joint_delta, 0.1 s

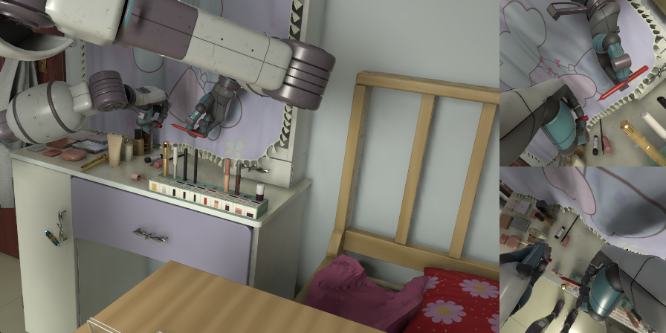R joints 91 38 -80 89 95 -79 49, 659 -59 163, -73 27 -62, 68 20 -71, 0, tips 24 45 133, 27 68 135, 9 56 79. L joints 42 26 -48 123 -27 -81 48, 673 69 159, 51 22 -83, -86 3 -51, 0, tips 25 -45 133, 27 -71 136, 9 -56 79. Torso joints 488. Base. Camera -440 -879 551, 82 46 -33, 51 -86 8

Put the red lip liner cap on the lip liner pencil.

Rt501508497i501492495m500500500 L527520459516468524462501t500493497i501508496m500500500 B500500500
